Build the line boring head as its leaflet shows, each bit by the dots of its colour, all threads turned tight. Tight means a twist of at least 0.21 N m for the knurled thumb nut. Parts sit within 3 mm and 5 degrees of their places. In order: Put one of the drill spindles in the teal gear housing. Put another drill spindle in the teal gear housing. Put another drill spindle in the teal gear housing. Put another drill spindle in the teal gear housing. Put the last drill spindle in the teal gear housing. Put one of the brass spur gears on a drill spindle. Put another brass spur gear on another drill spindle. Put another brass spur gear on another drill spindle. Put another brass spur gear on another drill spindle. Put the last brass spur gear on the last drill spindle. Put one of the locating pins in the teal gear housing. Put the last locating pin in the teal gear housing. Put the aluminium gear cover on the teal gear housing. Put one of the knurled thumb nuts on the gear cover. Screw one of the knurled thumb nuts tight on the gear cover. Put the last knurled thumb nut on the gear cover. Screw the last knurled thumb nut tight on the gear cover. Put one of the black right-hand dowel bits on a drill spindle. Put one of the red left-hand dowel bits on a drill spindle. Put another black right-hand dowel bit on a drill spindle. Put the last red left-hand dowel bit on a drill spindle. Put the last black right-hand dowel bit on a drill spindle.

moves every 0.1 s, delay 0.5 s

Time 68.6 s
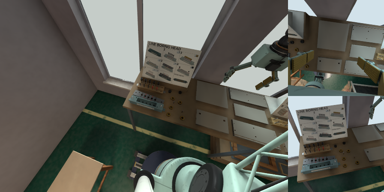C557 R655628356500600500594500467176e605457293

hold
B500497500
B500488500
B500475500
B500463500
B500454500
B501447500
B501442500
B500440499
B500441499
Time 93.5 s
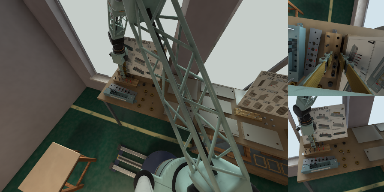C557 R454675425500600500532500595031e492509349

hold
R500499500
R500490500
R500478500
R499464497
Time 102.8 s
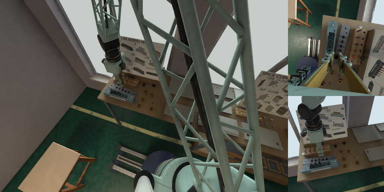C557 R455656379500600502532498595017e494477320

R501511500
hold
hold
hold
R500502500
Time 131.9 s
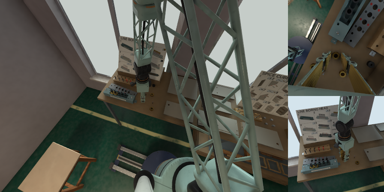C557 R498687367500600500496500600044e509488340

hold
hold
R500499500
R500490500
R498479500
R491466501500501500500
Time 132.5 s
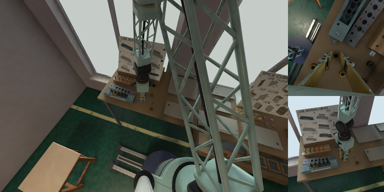C557 R498687367500600500496500600030e509488340

R481460503500503500500
R469465505499504500500
R458476506499505500500
R450486507499506500500
R448490507500507500500
R448492508500507501500
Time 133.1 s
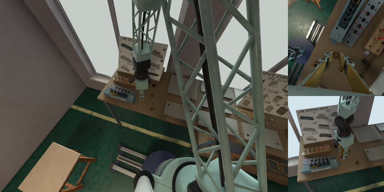C557 R495676368499600501497499600030e510482333

R448493507500507502500
R450494507500507502500
R453496507501506502500
R465501505501504502500
R478506503500503502500
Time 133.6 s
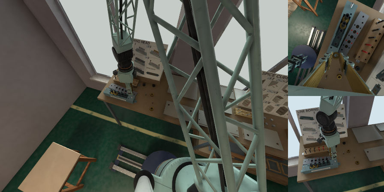C557 R471665371502600500509500600030e500477323

R490506502
R497504501
R501503500
R501503500
R500503500
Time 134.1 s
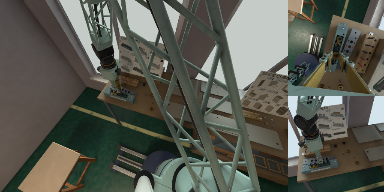C557 R448664374502600500519500598030e487481320

R500503499
hold
hold
hold
R500500500501500500500
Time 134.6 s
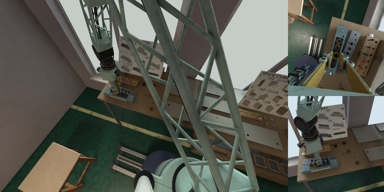C557 R446666374500600500520500598030e485483321

R500500500502500500500
R500500500
hold
R500501500
R500502500
R500503500
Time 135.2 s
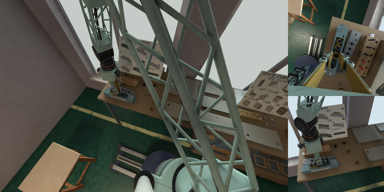C557 R446666374500600500520500598030e485484321

R500503500
hold
hold
hold
R500509500
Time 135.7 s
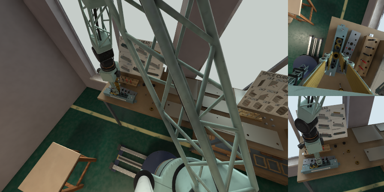C557 R446667374500600502520498598030e484483321

R500519500499500500500
R500524501
R500519501499500500510
R500511500
hold
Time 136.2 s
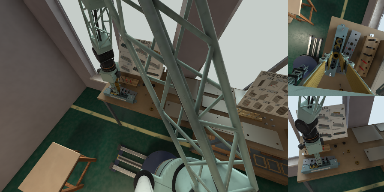C557 R446668374500600502520498598030e484484321

hold
hold
hold
R500498500
R500490500
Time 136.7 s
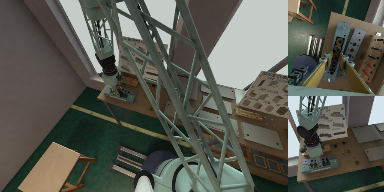C557 R446677374501600500520500598034e481491327

R500478500
R500464500
R502457500500500500503
R510464500500501500500
R520477501
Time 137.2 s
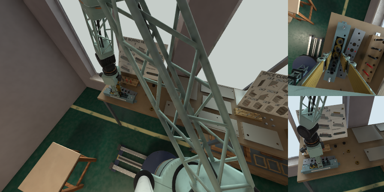C557 R446677374500600500520500598041e481490326

R533496503499502500500
R543509504
R548517504499502500500
R549518504499503499500
R550517503500503499500
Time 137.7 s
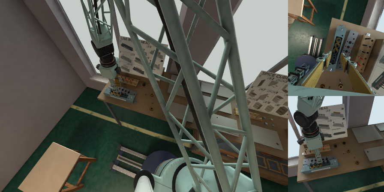C557 R449658374500600501521499598044e488479318

R550518503500502499500
R550518503500502499500
R550518504500502498500
R550517503500502498500
R550517504501503498500
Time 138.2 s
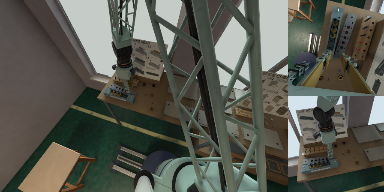C557 R473664376499600500525501597044e501477324

R548519504501503498500
R543519503
R532518502500501498500
R519515501
R508509501
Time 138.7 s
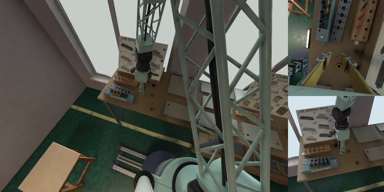C557 R501674378498600500529501596044e515480334

hold
hold
hold
R500504500500501500500
R500508500
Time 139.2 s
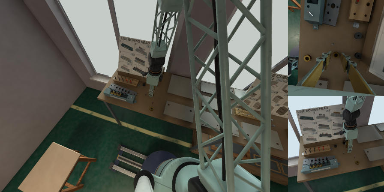C557 R518683379499600500531501595044e527486343

R500510500500500500500
R500508499
hold
R500501500
hold
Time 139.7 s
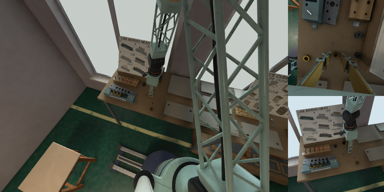C557 R518684380500600500532500595044e527487344

R500500500500500500460
R500500500500500500460
R500500500500500500460
R500500500500500500467
hold
hold
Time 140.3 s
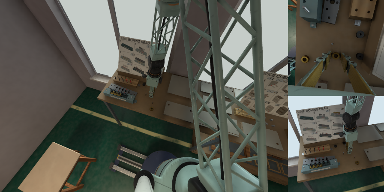C557 R518687379500600500532500595044e526490346

R499495500
R498485500
R491474499
R480467498500499500500
R468469496
R458477494499498500500
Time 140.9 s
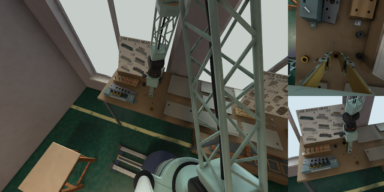C557 R518687379500600500532500595030e526490346

R452486495499497500500
R450490495
R450490494499498501500
R449490494499498502500
R449491494500498502500
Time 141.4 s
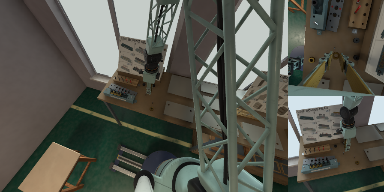C557 R510674378500600501531499595030e522480336

R449491494500497502500
R451491494
R452493494499498502500
R460498495499498502500
R472503497
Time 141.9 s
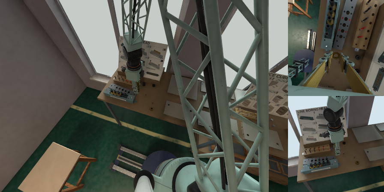C557 R483667375502600500527499596030e506477327

R486506498
R495505500
R499504500
R501503500
R500503500
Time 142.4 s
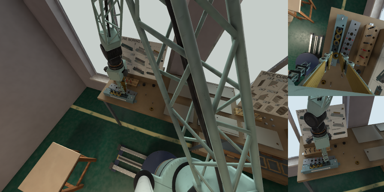C557 R458663372502600500523500597030e492479320

R500503500
hold
R500501500
hold
hold
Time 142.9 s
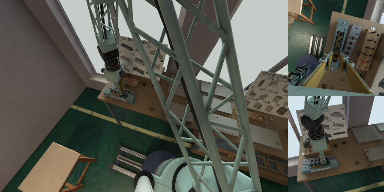C557 R454665372500600500523500597030e489480321

R500500500501500500500
R500500500501500501500
hold
R501501500
hold
R500502500
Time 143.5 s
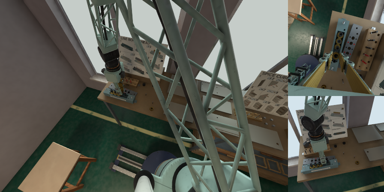C557 R454666372500600500523500597030e489481321

R500503500
R500504500
hold
hold
hold
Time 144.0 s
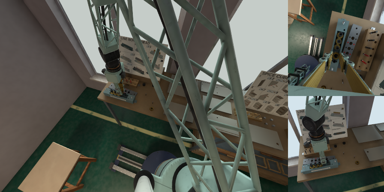C557 R454667372499600501523500597030e489481321

hold
R500509500
R500519500
R499523501500500499500
R500519500500500499510
R500511499
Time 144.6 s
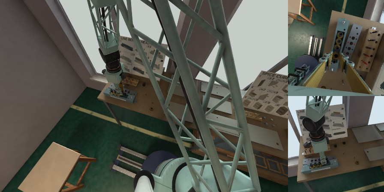C557 R454668372499600501523500597030e489482322

hold
hold
R500498501
R500489501
R500477500
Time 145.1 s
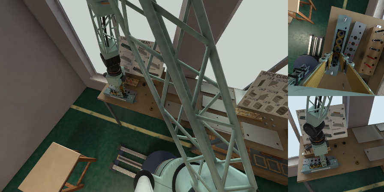C557 R454676372500600500523500597030e485488326

R501469499
R503469498499500500504
R513480494
R524493490
R537501485
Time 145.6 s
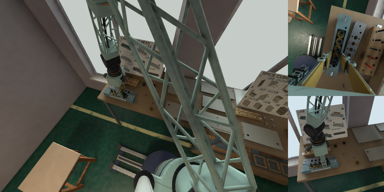C557 R454675372500600500523500597041e486487325

R547502480500501500500
R551502477
R551502477499501499500
R551503478
R550503478499501498500
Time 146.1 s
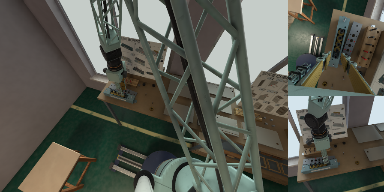C557 R459663369500600500523500597045e493477319

R551503477499501498500
R550503478499501498500
R548507480499501498500
R542513481499501498500
R528526487
